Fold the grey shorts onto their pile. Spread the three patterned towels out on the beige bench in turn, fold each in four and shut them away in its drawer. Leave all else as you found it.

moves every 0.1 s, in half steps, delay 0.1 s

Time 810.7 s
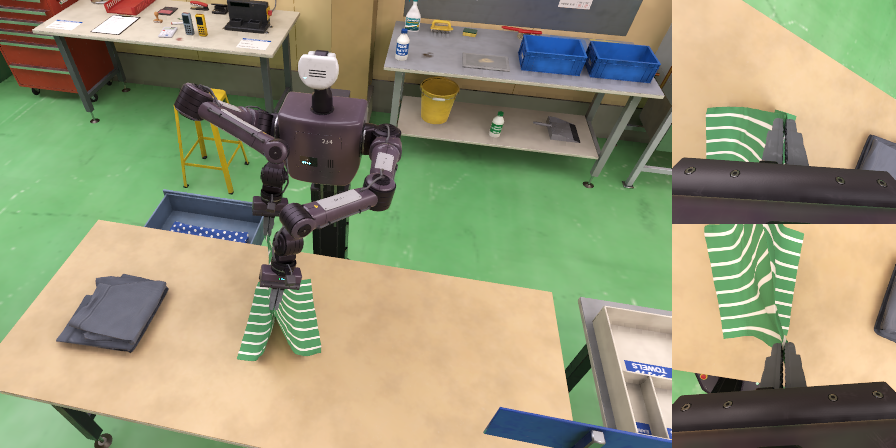C546 R445777504483596476403479485003e398682551 L458777432476591465405470487003e535723498

R448456473494484511500 L494456481497486515500
R448460471494484511500 L495458483497486515500
R448462471498486513500 L493464483499486516500
R448464471503486514500 L491466485501486516500
R450468471503486514500 L489468486503488518500
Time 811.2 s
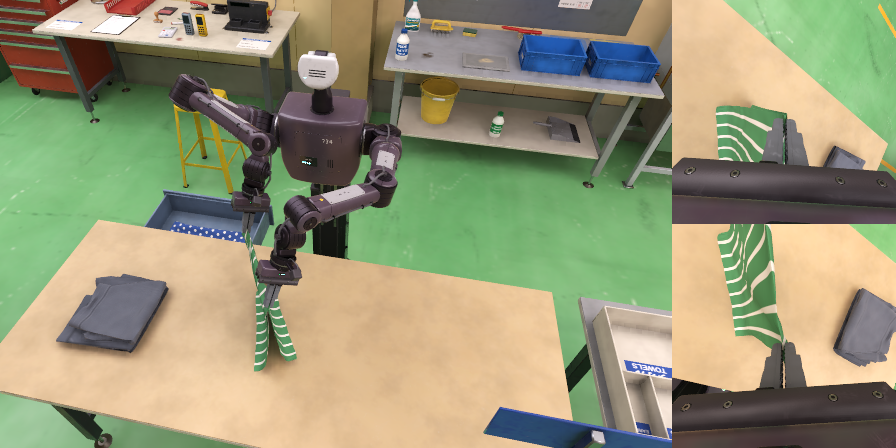C546 R430766496477593470410468471003e392680561 L456766426468586460413457475003e535720498

R447470469503486514500e502494510 L489470486505488517500
R447470467503486514500e505494505 L487470486505488517500
R447470465503486514500e504496501 L485470487503488518500
R446474463503484514500e506498497 L483474487503488518500
R446474461505484513500e507498493 L483476487505488517500
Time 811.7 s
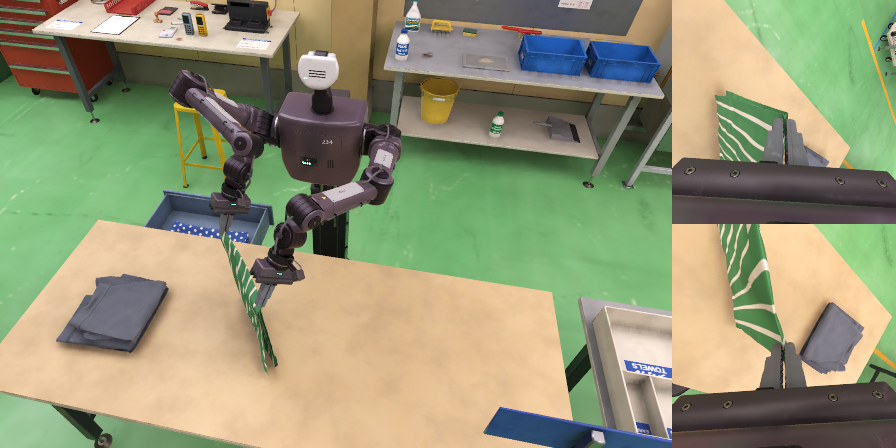C546 R415758486469590470419458458003e392678564 L451758421459582460425445464003e532718499

R446476461505486513500e506498489 L483478485505486517500
R446480459503486514500e508500486 L483480487503486518500
R445482457502486512500e503508483 L481482487503488518500
R448484461502486512500e500512480 L486486488505490515500
R467492478501492508500 L491490496502494510500
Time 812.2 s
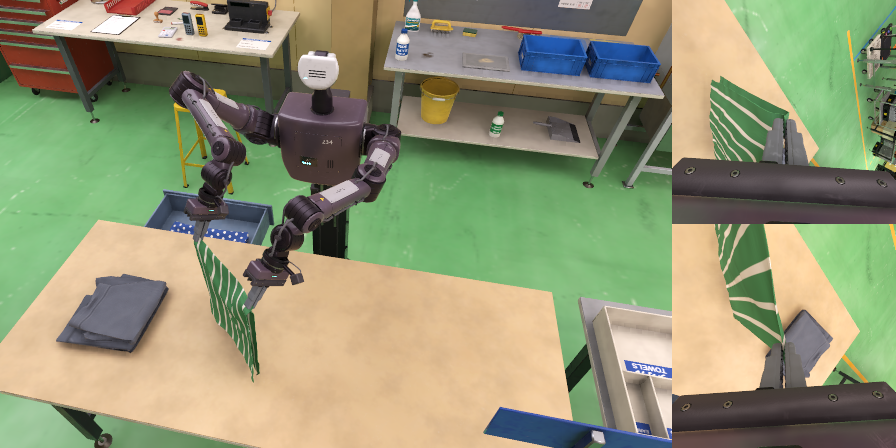C546 R399753474464588468431452446003e392678562 L445753416451577458440436453003e526717501

hold
R505496503
hold
hold
R502498502
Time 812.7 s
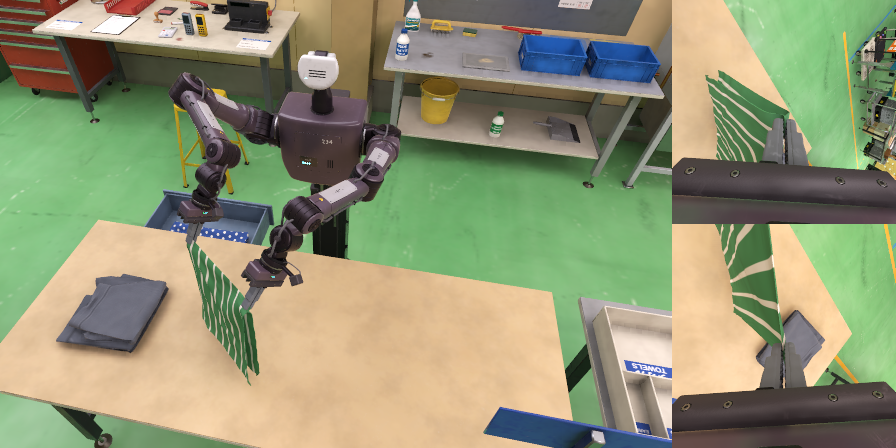C546 R396752472462587468434450444003e392679561 L445752415450575458442434451003e525716501

R502498502 L503500507
R506498501 L505500507
hold
L509498506
hold
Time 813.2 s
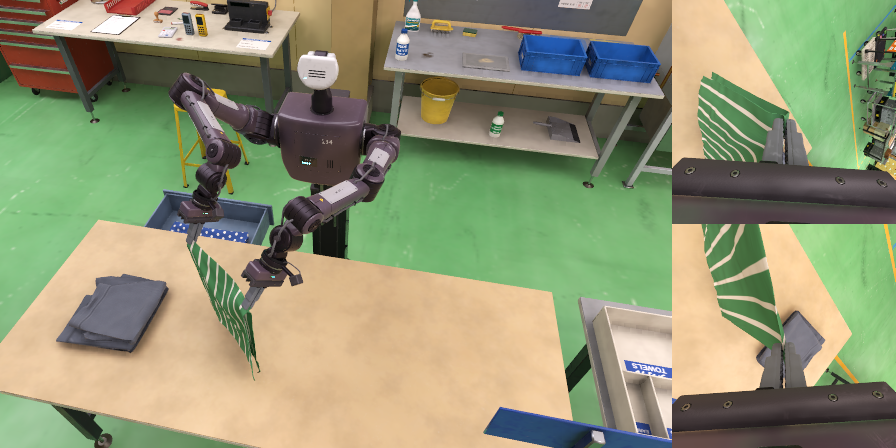C546 R396752472462587468434450444003e393679561 L444752415450576458442434451003e525717501

hold
R501498504 L503500506
hold
hold
hold
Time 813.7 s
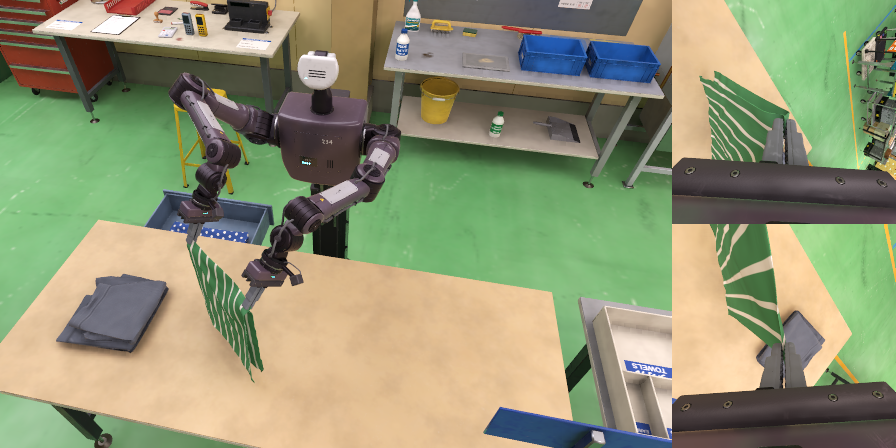C546 R396752472462587468434450444003e392679561 L445752415450576458442434451003e526717501

hold
hold
hold
hold
hold
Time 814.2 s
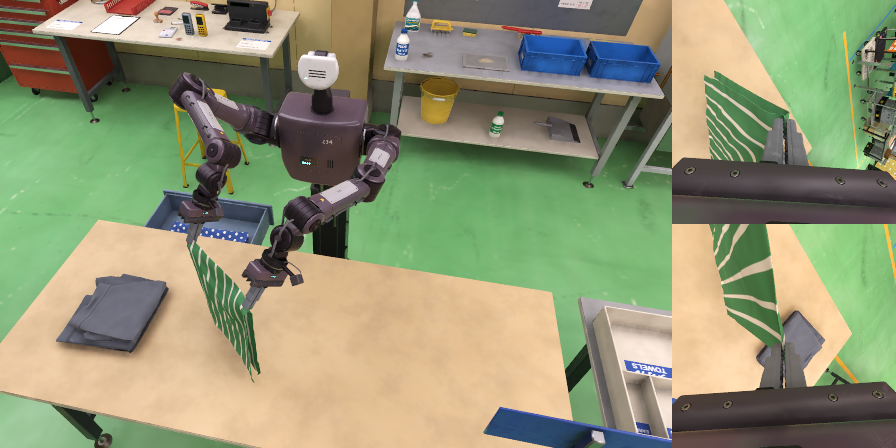C546 R396752472462587468434450444003e392679561 L445752415450576458442434451003e526717501

hold
hold
hold
hold
hold
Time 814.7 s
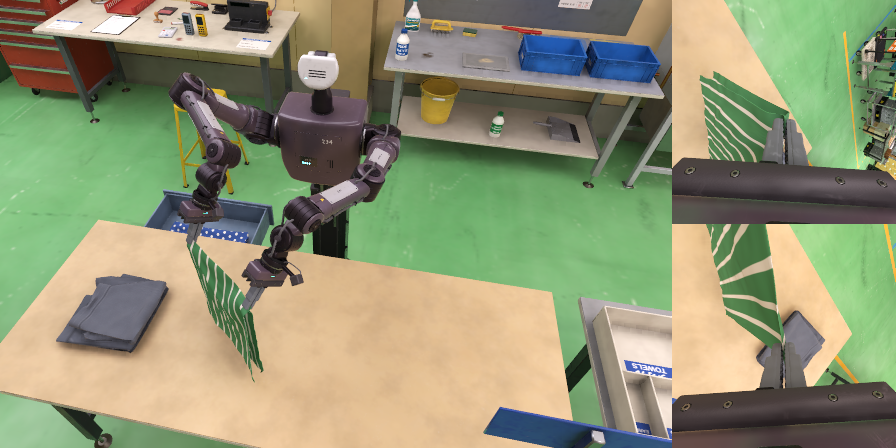C546 R396752472462587468434450444003e392679561 L445752415450576458442434451003e526717501

hold
hold
hold
hold
hold
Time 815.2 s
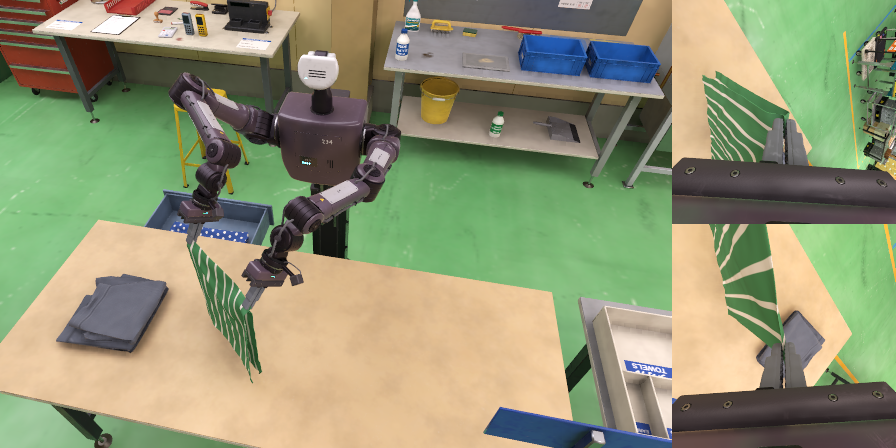C546 R396752472462587468434450444003e392679561 L445752415450576458442434451003e526717501

hold
hold
hold
hold
hold
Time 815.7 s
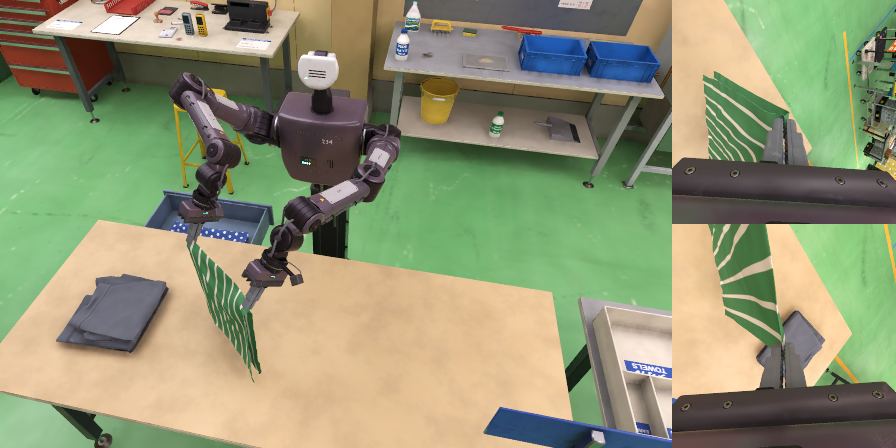C546 R396752472462587468434450444003e392679561 L445752415450576458442434451003e526717501

hold
hold
hold
hold
hold
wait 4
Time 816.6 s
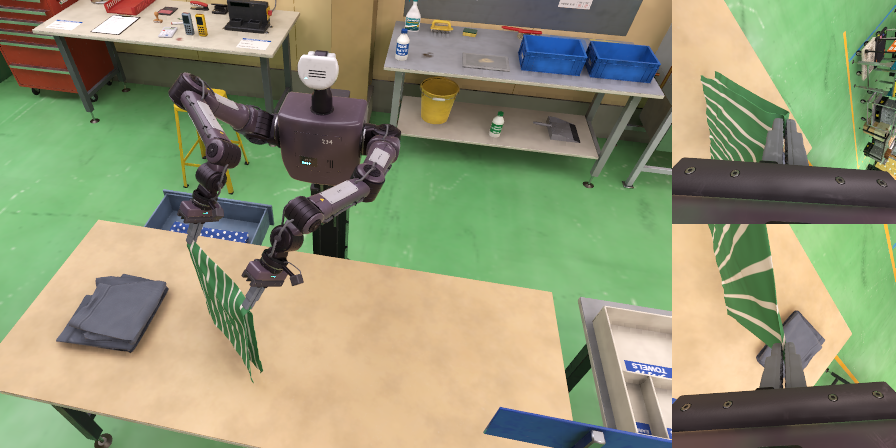C546 R396752472462587468434450444003e392679561 L445752415450576458442434451003e526717501

hold
hold
R517512515 L517514517502498500500
R531528527 L532530529
R536534530 L539536531502500498500
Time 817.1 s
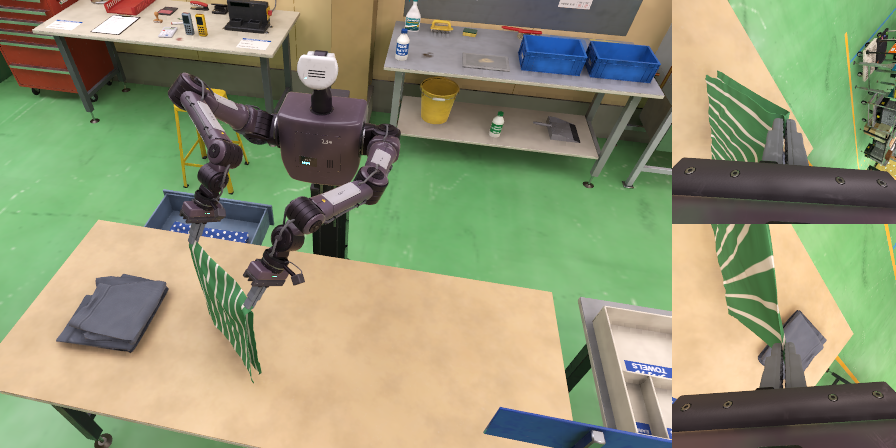C546 R398754474462587468434450444003e392679561 L446754417451576458442435450003e529718500

R536534528 L539534531
R534534528 L535534532504500497500
R532534531 L532536531
R532536531 L530536531504500497500
R532536529e503506485 L532534531504502497500e531534500
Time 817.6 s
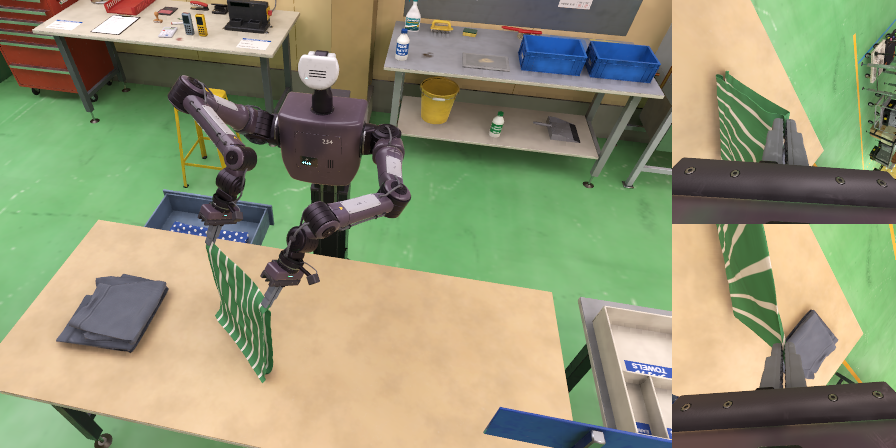C546 R408765482462587468434450444003e391681559 L456766426453578459441438449003e547730496

R534534528502498498500e509504484 L534534528504500497500
R534532528 L536536528504500497500
R532534529502500498500 L532534529504500497500
R532536529 L532534529503500495500
R532536529502500498500 L532536529
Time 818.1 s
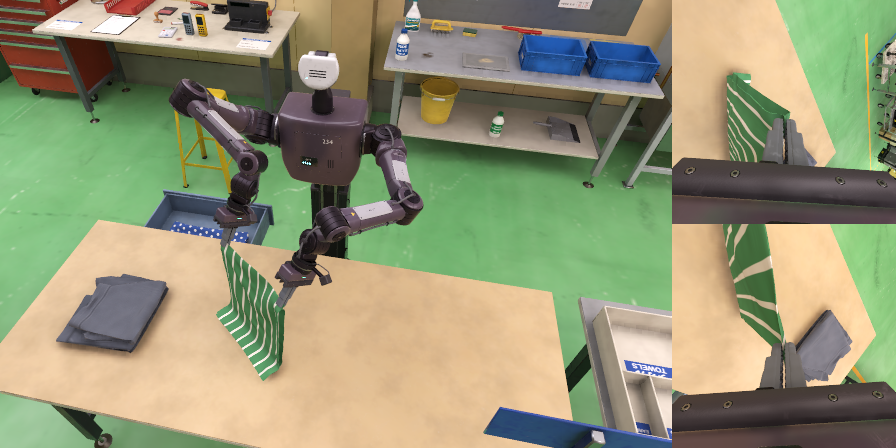C546 R416775489464588468433452443003e392682557 L464775432455581462439441448003e555737497

R532536529504500497500 L532538529504500497500
R532538529 L532540529504500497500
R532540529 L532540529503500495500
R532544529502500498500 L532542531503500495500
R532544529 L532542531504500497500
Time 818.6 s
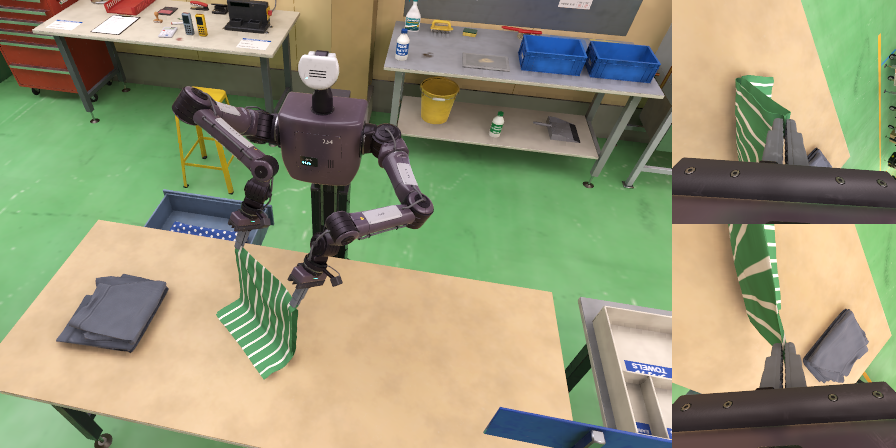C546 R425786496465589470432454442003e396684550 L473786440458583464437444446003e565743499

R532544529502500498500 L532546529504500497500
R534544530502500498500e528514464 L532546529503500495500
R534546530502500498500 L532544529503500495500
R532546529502500498500 L532544531504500497500
R532546531504500497500 L534546530504500497500
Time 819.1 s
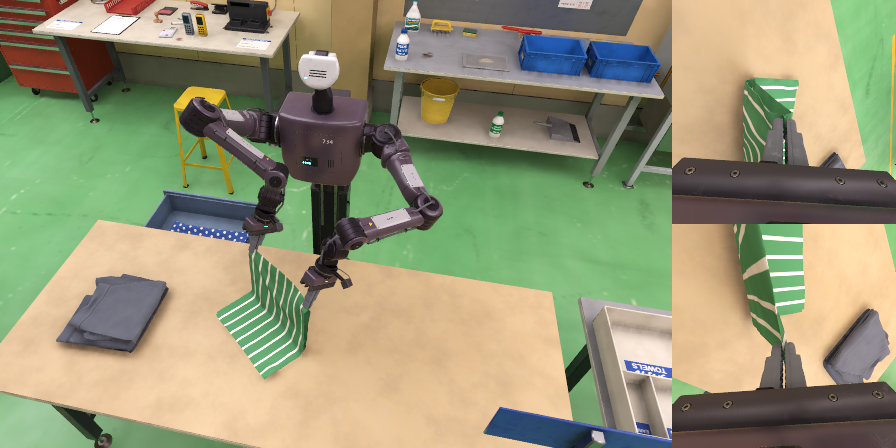C546 R434800504467590472431456442003e404690539 L483800448461586467435449444003e575750504

R532544531 L534546530503500495500
R532544531502500498500 L532546531
R532546531503500495500 L532544531502500498500
R532546531503500495500 L532542531504500497500
R532544531501500496500 L532544531504500497500
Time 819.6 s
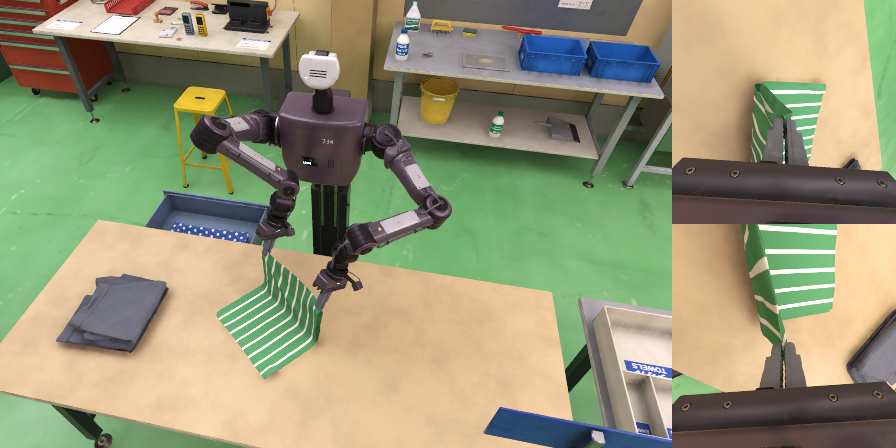C546 R443812511469592474430460441003e410696531 L491812455463587468433451443003e582754509

R532544531501500496500 L532546531502500498500
R533544533504500497500e540534474 L535546532502500498500
R533546533504500497500 L535544532504500497500
R534544530503500495500 L534544530504500497500
R535544532503500495500 L533544533501500496500
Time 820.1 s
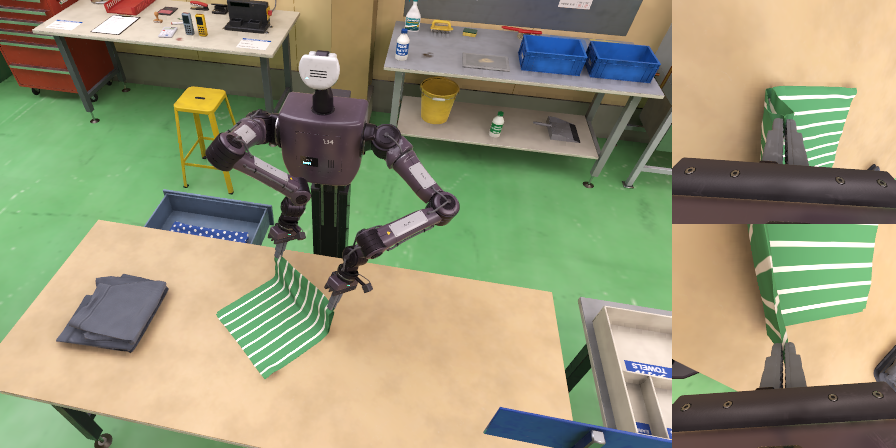C546 R452825519472593476429463440003e421707523 L501825463465589471432455442003e591758516

R535544532503498495500 L533544534501500496500
R535544532503498495500 L535544534502500498500
R535544534503500495500 L537544532502500498500
R535544536505500493500 L535544534502500498500e523496522
R537544536505500493500 L535544534502500498500
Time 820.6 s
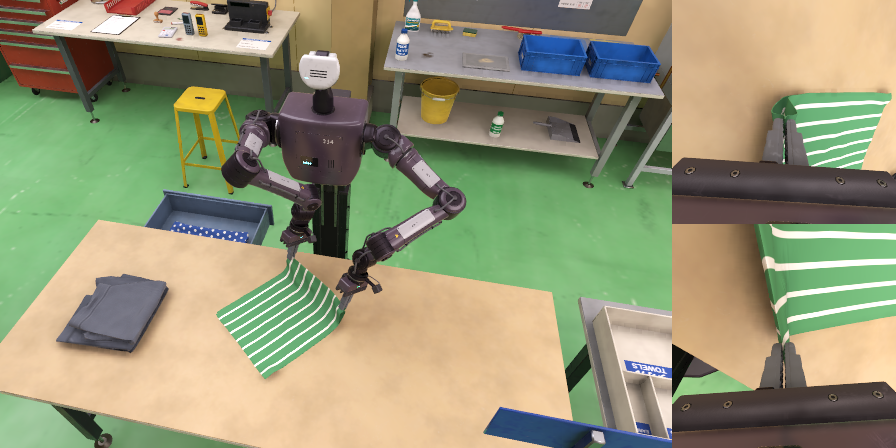C546 R463839529477595480428470438003e433721518 L512839473468591472431458441003e600759525

R537546534505500493500 L537542534504500497500
R535542532505500495500e509562496 L535540534
R520524521e498546498 L521524523
R504506509500500498500e492518500 L506506509
R498498502500500498500e492502501 L498498500500500498500
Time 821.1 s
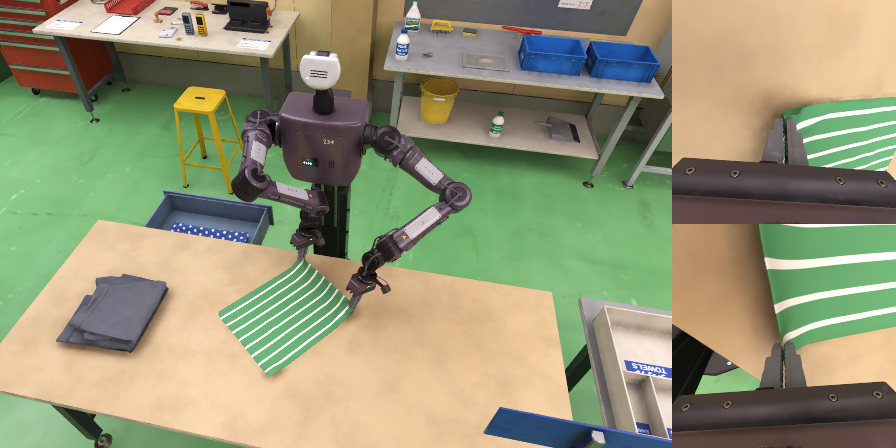C546 R471847535480597483426474437003e436733517 L519847479469591474431459441003e604758530

Re496498501
hold
hold
hold
R503508507 L505506507
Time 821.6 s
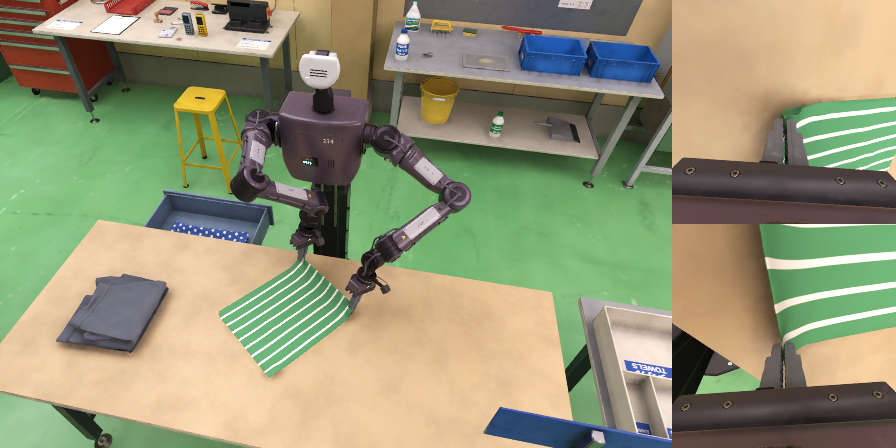C546 R470847535480597483426474437003e436733517 L519847479469591474430460441003e604758530

R508516511 L508514511
R510516512502500498500e505522503 L510516512
R510516512e496528503 L510516512
R510516510e496530503 L510516512
R508516511e496530503 L510514510
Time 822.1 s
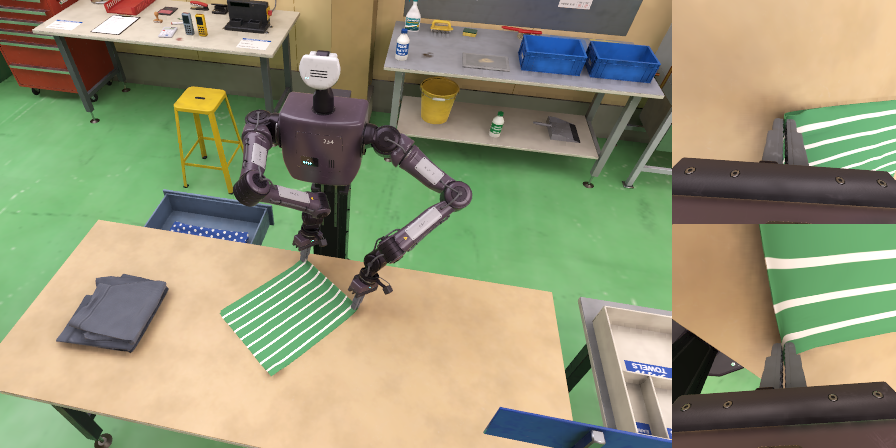C546 R473851537481597484426475437003e437738517 L522851481469591474430460441003e605759532

R505510507 L506508509
hold
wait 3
L498498500
R496500503 L496498499
R494500503 L494498499
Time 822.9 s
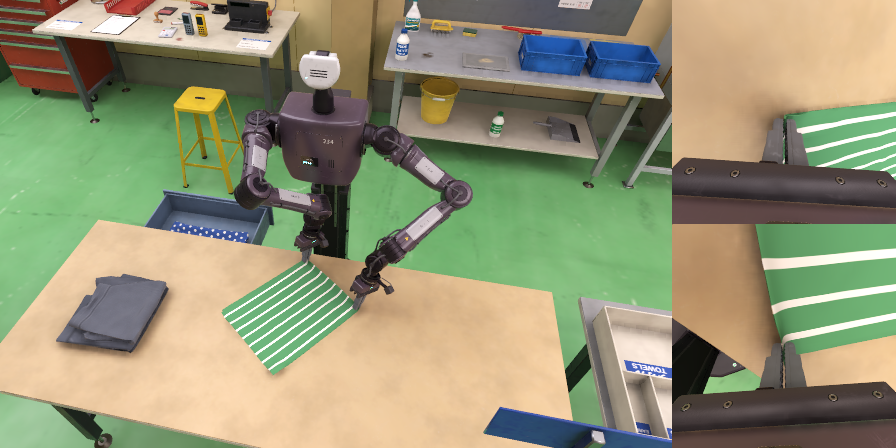C546 R474853538481597484426475437003e437742518 L523853482469591474430460441003e605759533

hold
L498498500
hold
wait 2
R498500502500500500505 L498498502500500500510
L498498502500500500505
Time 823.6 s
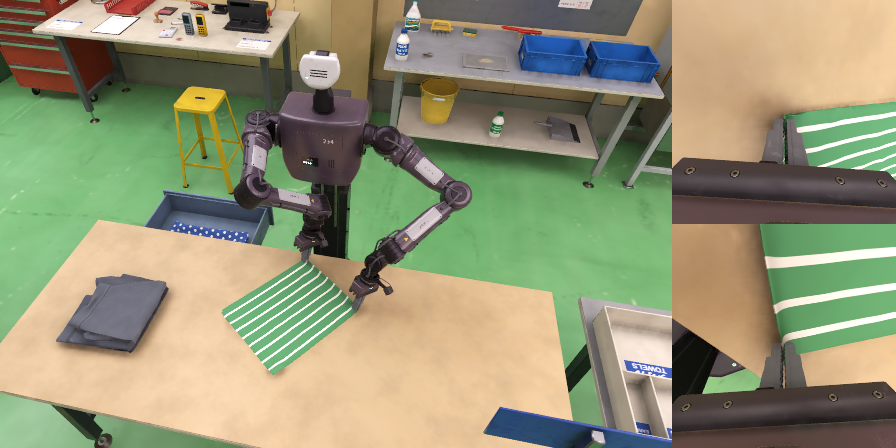C546 R474853538481597484426475437003e437742518 L522853481469591474430460441003e605759532

R498500502500500498508 L500498502500500500508
hold
R498498502500500500500 L499498504
R501498504
R501498504500500500505 L500498502500500500505
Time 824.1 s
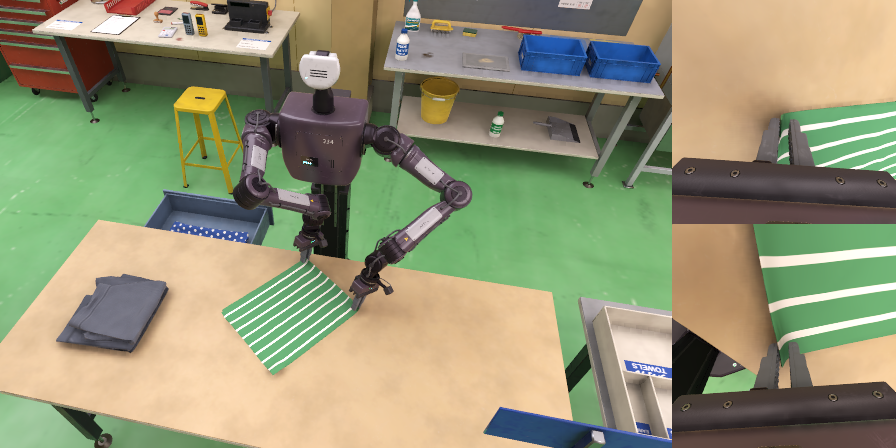C546 R474853538482597484426476437011e437742518 L522853482469591474430460441011e605759533

L500500502
R501498504502500498507 L501498504500500498508
R505494507503500495500 L503492507502500498500
R508488509505500495507 L508486511502500498507
R506480509505500493500 L508478509502500498500
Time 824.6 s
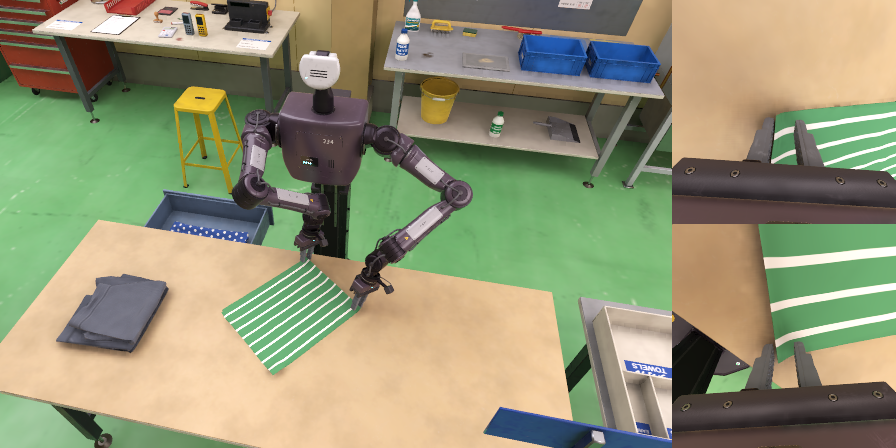C546 R475852539484598487425479437030e435741518 L524852483470592475430461440031e606758533

R505470507505500493503 L505470507505500495500
R501460504505500493500 L498458502508500490500
R496454501507500493503 L493452497510500488505
R491450498507500493500 L491450496510500488500
R491456494505504493500 L492456500510498488500
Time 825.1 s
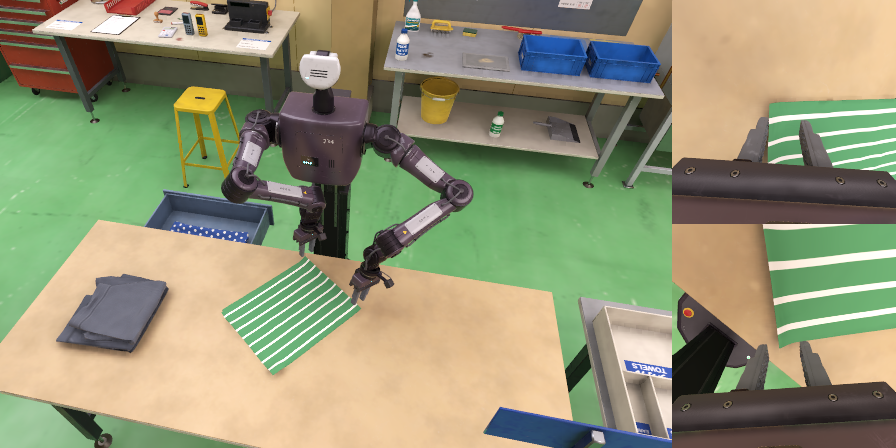C546 R475841539491599492424488436036e425733518 L524841483478596482427471438036e603756528

R488468492501512496500 L494468503507492493500
R486478490500518498504 L497478505505486495504
R483480487498520498500 L499484504506484497500
R477482484497522496500 L496484503506484497500
R472484481497522496500 L495486505506484497500
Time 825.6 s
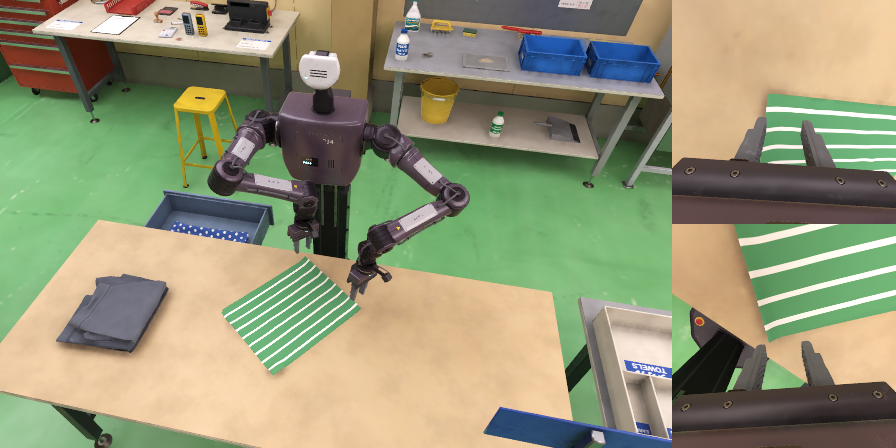C546 R472834536493600493416490447040e418729520 L523835483484598485433478429040e600756524

R467484478497520496504 L493486505506486497504
R467486476497520496500 L495486507505486495500e484492481
R464486472500522498500 L497488507505484495500e484488479
R460486469500522498500 L497488507506484497500e486490482
R457488465497520496503 L498490509506484497503e487492484
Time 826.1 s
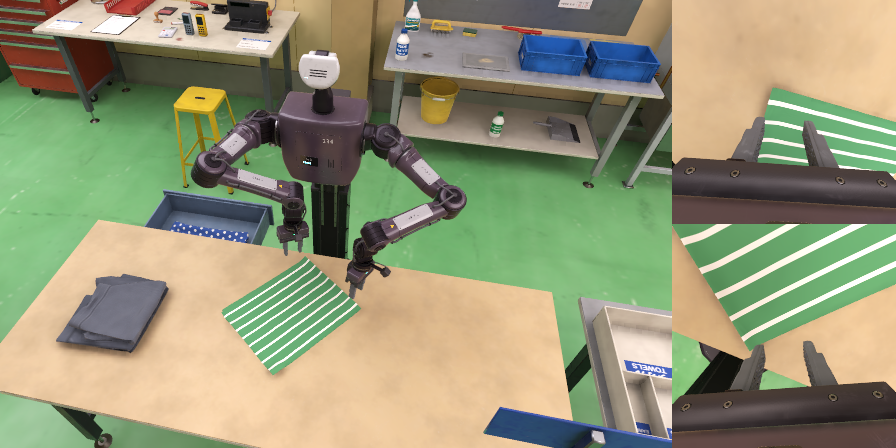C546 R461830528495600493406493468044e402724526 L522831484490599489445485418044e596754519

R453488464497520496500 L498490511506486497500e487490484
R448488461497522496500 L496490509506486497500e487490484
R445490457497522496500 L498490511506484497500e487488484
R442490454498522498504 L498492513506484497504e487490486
R440492452498520498500 L498494513506486497500e487490486
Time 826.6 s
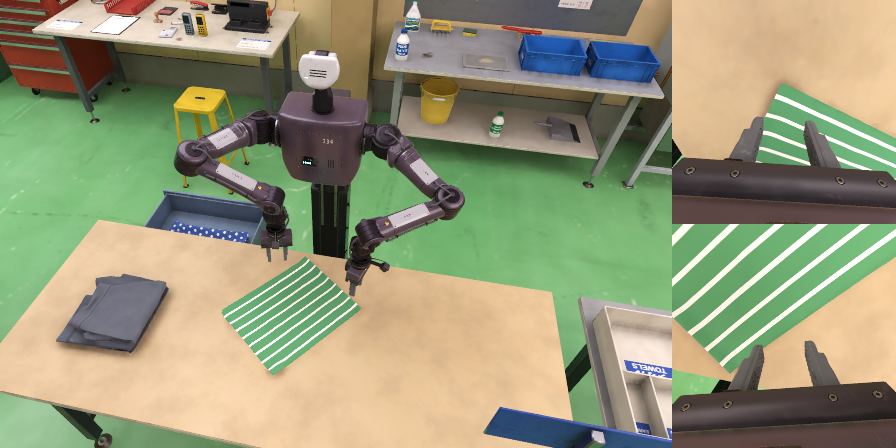C546 R447827516496600492401495488051e388721536 L522829486494600493458491410051e594751516

R438492451497520496500 L500494512506486497500e485492487
R435494447497522496500 L503494514505484495500e490492488
R430494444497522496504 L501494516506484497504e490490490
R428494442498520498500 L499496516506486497500e490490490
R425496439498520498500 L501498516506484497500e492486489
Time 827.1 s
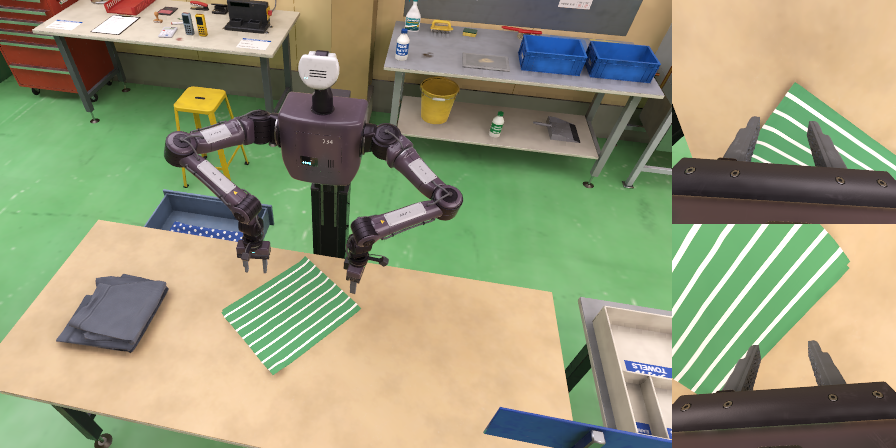C546 R428826500497600490400498508055e379720546 L522828490498600497471497404055e591748513

R423498435497520496500 L504498520506484497500e494484491
R433498446498518498500e488520510 L503498518504488497500e495488493
R465498474 L502498510502494498500
R491498498500502500500
hold
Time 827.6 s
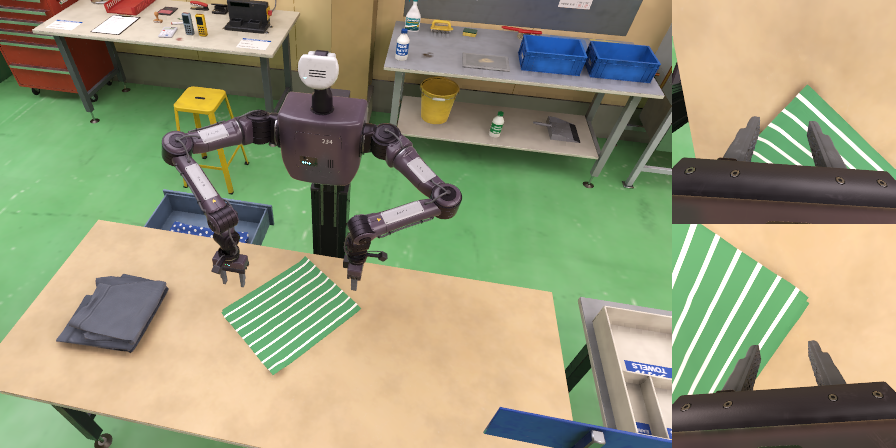C546 R415826489498599490402500520055e376723549 L522828493500600500480500402055e591745512

hold
hold
R502500502 L500500502
R504500501
hold
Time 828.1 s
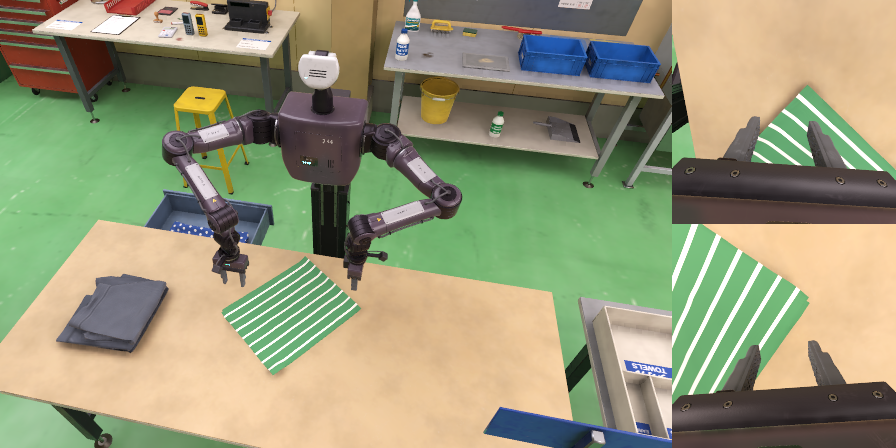C546 R415826489498599490402500520055e376723549 L522828493500600500480500402055e591745512

hold
hold
R516508468500510500503 L479506516500486500503e481496485
R530518435500522500500 L455514529500472500500e462488471
R533522427502526500500 L447518530500466500500e451486467
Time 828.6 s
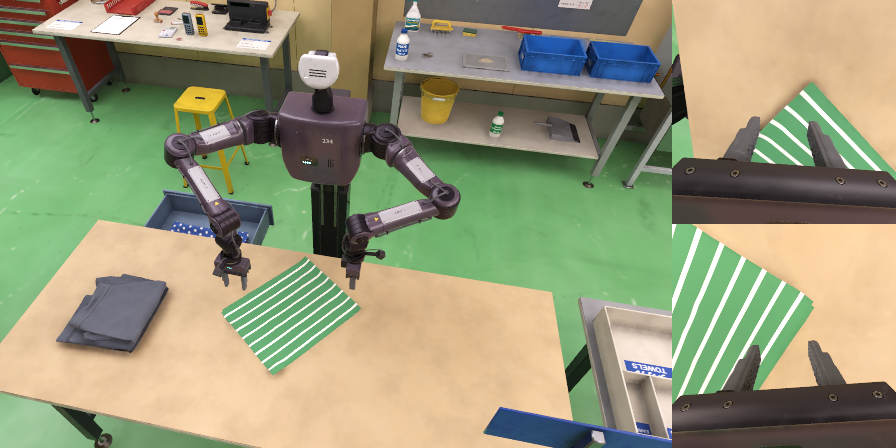C546 R419828482497599490404500528058e382724542 L517830496500600500490500401055e587744509

R532522431502526498500 L451518530500466500500e454486470
R529522440500524498500 L455518531500468500500e454490474
R526522446500524500500 L459518530500468500500e453492476
R525522448500524500500 L462520525500466502500e454492480
R522524453500524500500 L466522523500466502500e456496484
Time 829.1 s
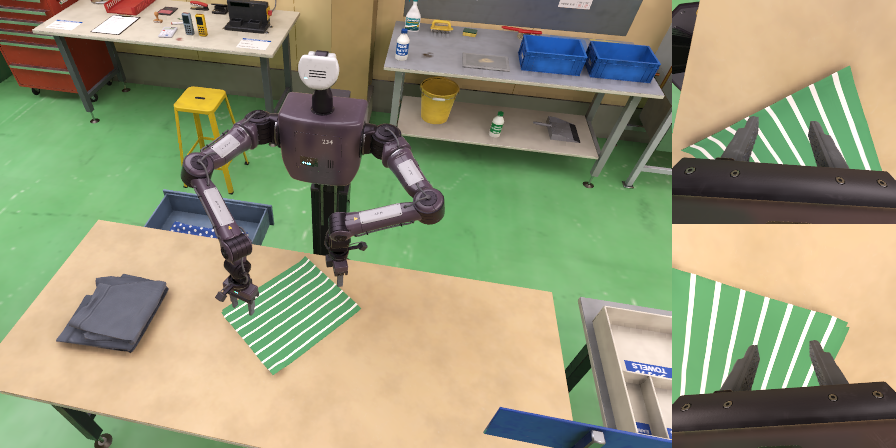C546 R426835464496600493413500550058e398732528 L505836503500600500522500403058e574741502

R519524460500524500500 L471522518500466500500
R516524464500524500500 L475522517500466500503
R513524473500526500500 L481522516500468500500
R512524479500526500503 L484524513500468500500
R508526486500524500500 L490524510500468500500
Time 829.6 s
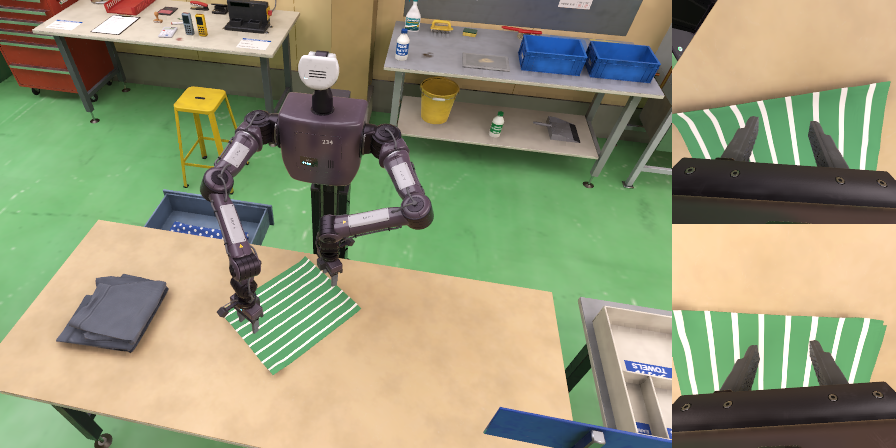C546 R431842455495600495428500570058e412740522 L498842507500600501552500415058e566746500

R505526493500522500500 L493524507500470500500
R502528498500514500500 L497528505498480500500
R500530500 L499530504
R500528502 L501530504
R501524504 L501526504
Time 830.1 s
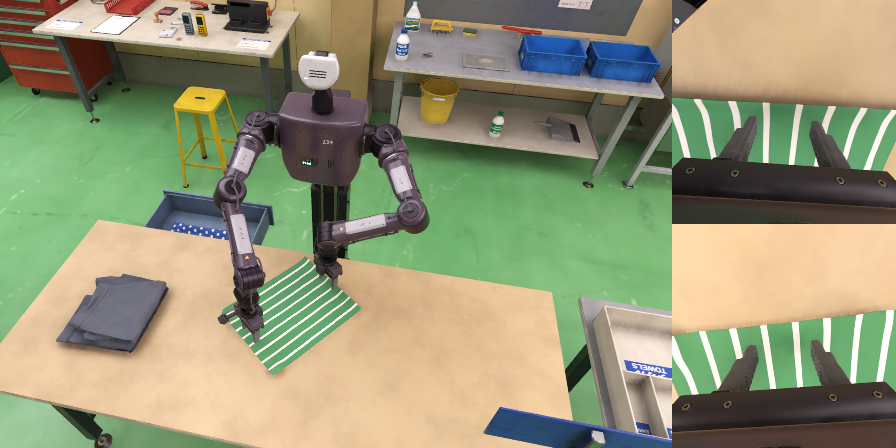C546 R431850453495600496436499577061e419746521 L497850508500600500564500424061e565751501

R499518504 L502520502
R501512506 L500512502
R501508504 L498508502
R499506504 L500508502500500500497
R499504504 L500506502
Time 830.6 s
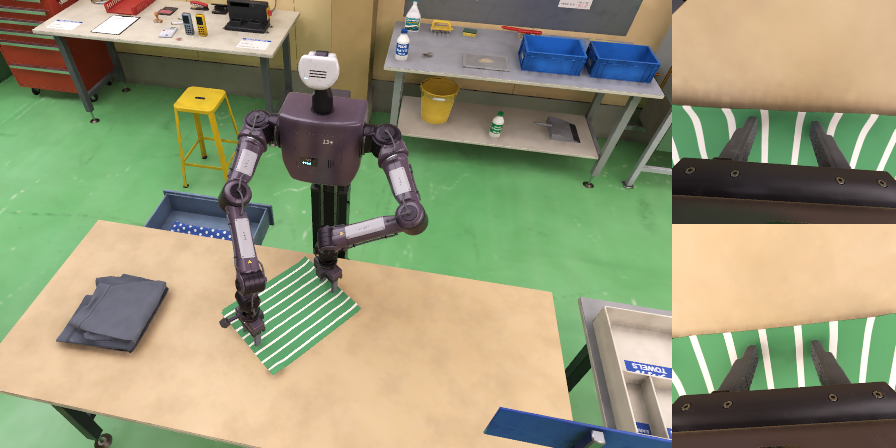C546 R431854453495600496436500577061e422750521 L497855508500600500564500423061e564754502

R499502506498500500497 L500502502
L500502502
hold
R501502504502500500496
R501502506502500500509
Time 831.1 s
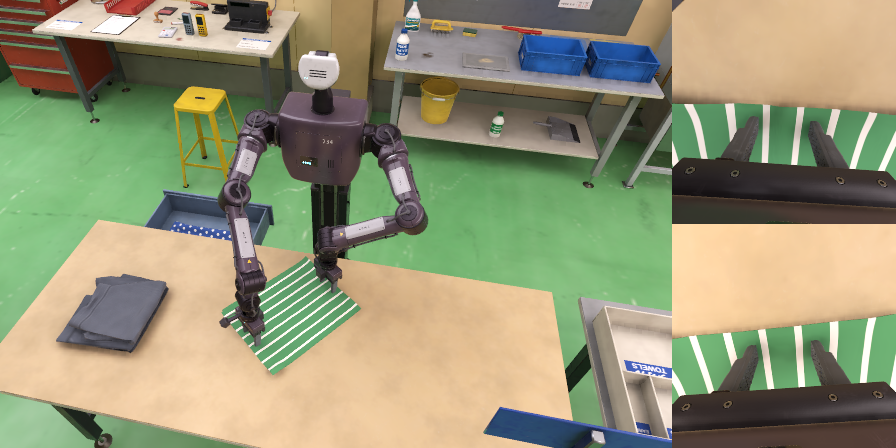C546 R431855452495600496436500577057e423750521 L497855508500600500564500423058e564754502

R499502506 L500502502500500500503
hold
hold
R499502506500500500497 L500502502500500500497
hold
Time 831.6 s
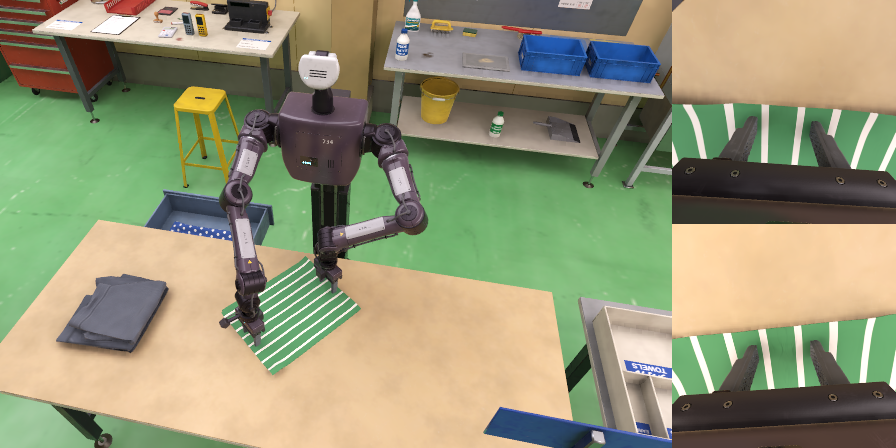C546 R431855453495600496436500577060e423750521 L497855508500600500564500423061e564754502

hold
R501502506500500500508 L502502502500500500497
hold
R499502506500500500497 L500502502500500500497
Le495494497
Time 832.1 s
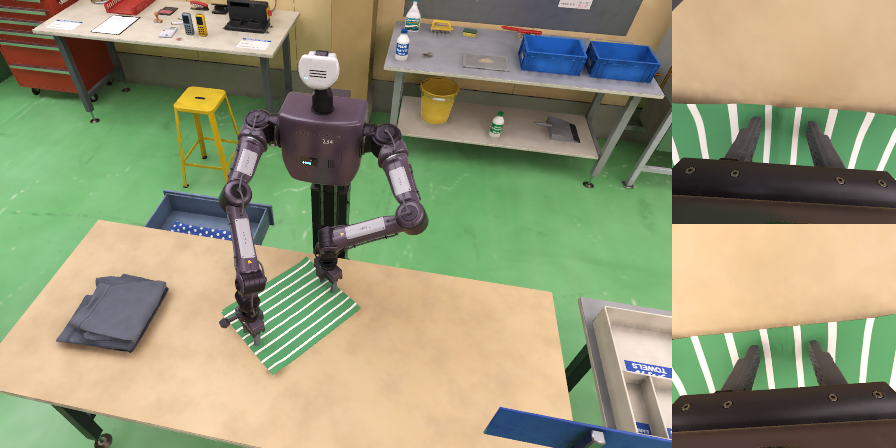C546 R431855453495600496436500577057e422750521 L497855508500600500564500423050e564754502

L500502502500500500497
R501502506500500500508
R501502506500500500497 L501502504500500500497
hold
L500502502502500500497
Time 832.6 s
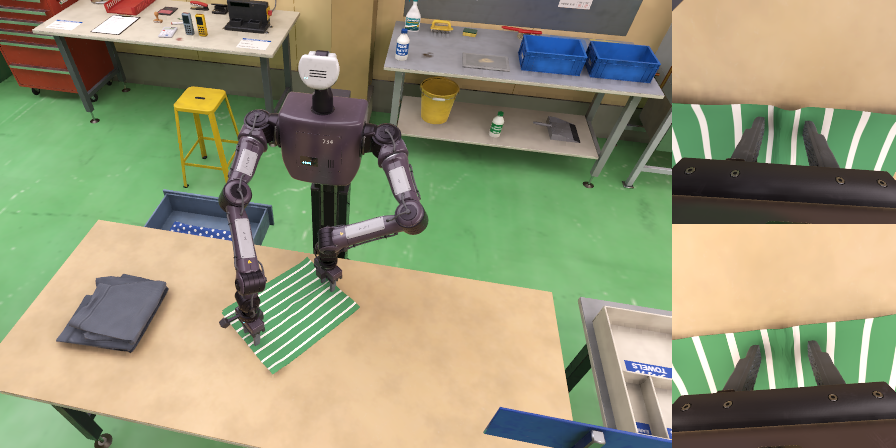C546 R431855453495600496436500577054e422750521 L497855508500600500564500423044e564753502

R501502506500500500508
R499502504500500500497 L500502502500500500497
hold
L500502502500500500497
R501502506500500500508
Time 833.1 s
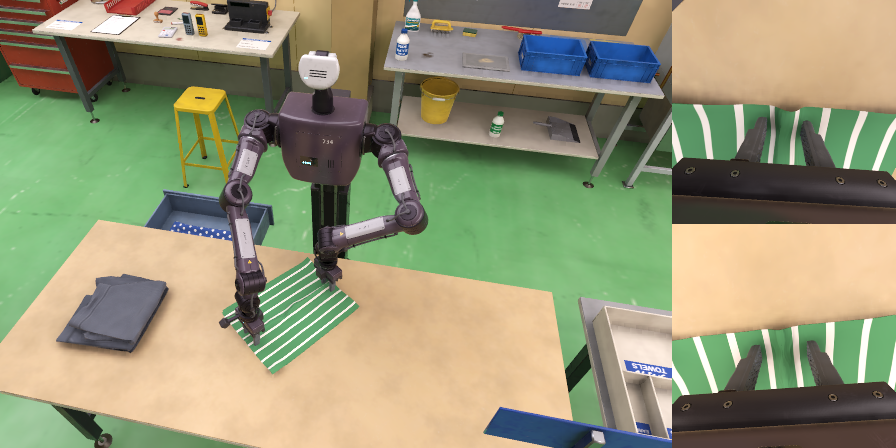C546 R431855452495600496436500577048e423750521 L497855508500600500564500423036e564753501

R501502506500500500497 L500502502500500500497
hold
L501502504500500500497
hold
L500502502500500500497
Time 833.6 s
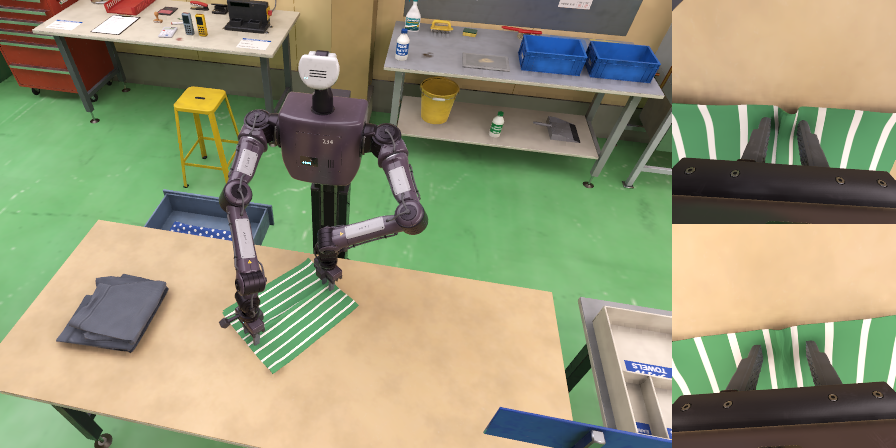C546 R431855452495600496436500577045e423750521 L497855508500600500564500423030e564753501

R499502506500498500497
L500502502500500500497
R501502506500500500497
L500502502500500500497
R501502506500500500497
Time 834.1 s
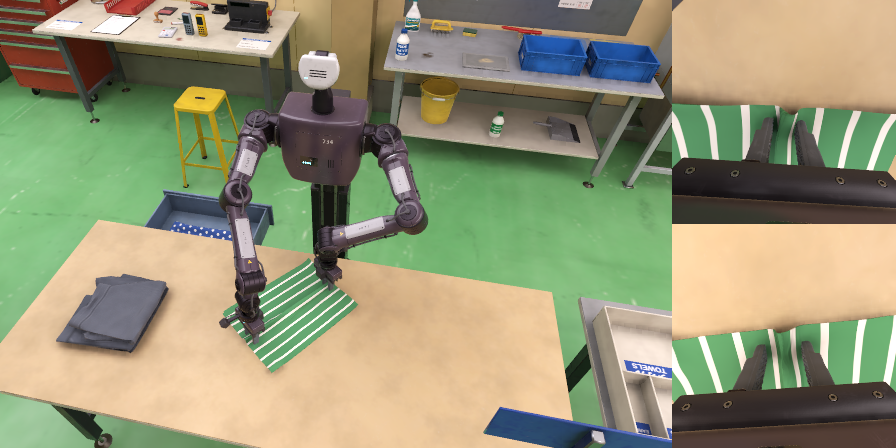C546 R431855453495600496436500577040e422750521 L497855508500600500564500423022e563753502

L502502502502500500497
R499502504500500500497
L500502502500500500497
R501502506500500500497
L501502504500500500497
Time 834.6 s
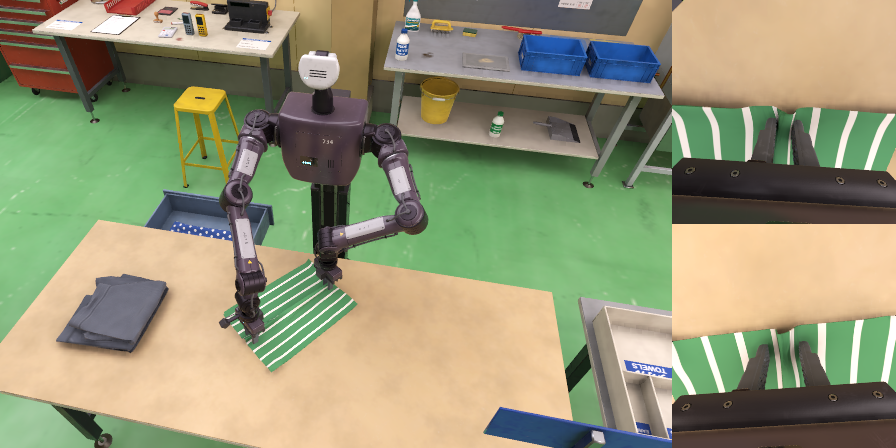C546 R431854452495600496436500577031e423750521 L497855508500600500564500423018e564753502

R499504506500500500497
L500502502500500500497
R499502506500500500497
hold
R501502506500500500497
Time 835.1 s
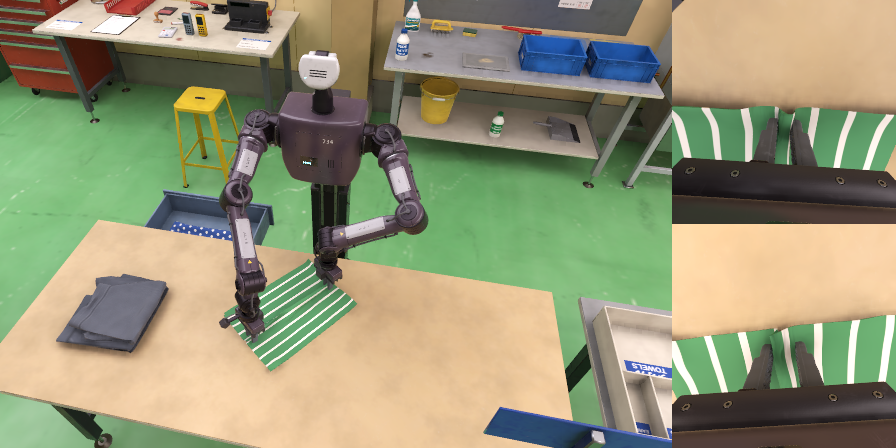C546 R431855452495600496436500577026e423750521 L497855508500600500564500423015e564753502

hold
R499502506500500500497
hold
R501502506500500500497
hold
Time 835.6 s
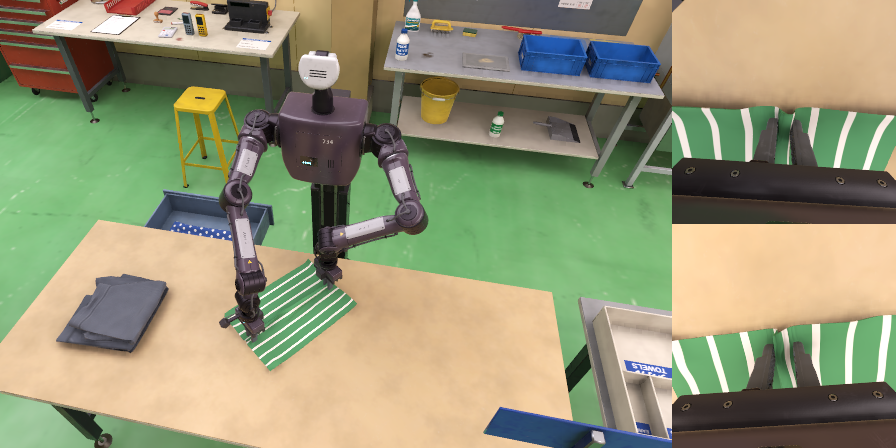C546 R431855453495600496436500577019e423750521 L497855508500600500564500423015e564753502

R501502504500500500497
hold
R499502506500500500497
hold
R501502506500500500497
